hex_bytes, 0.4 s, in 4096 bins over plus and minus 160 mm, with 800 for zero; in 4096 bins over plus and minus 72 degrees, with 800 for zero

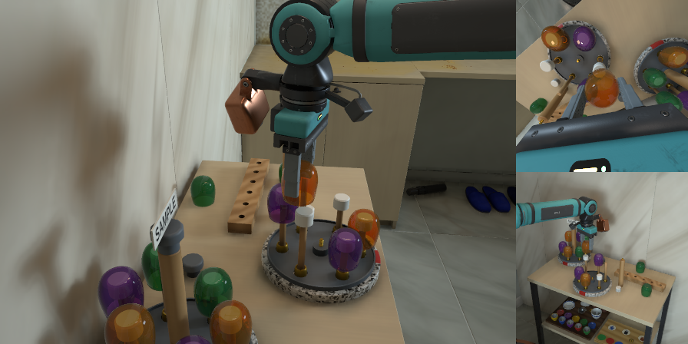R 65 325 581, -1 100 0, -41 0 -91, 56. Camera 1316, 0 47 88, 100 0 0

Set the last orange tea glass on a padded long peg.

8267E98877FD80D7D383E
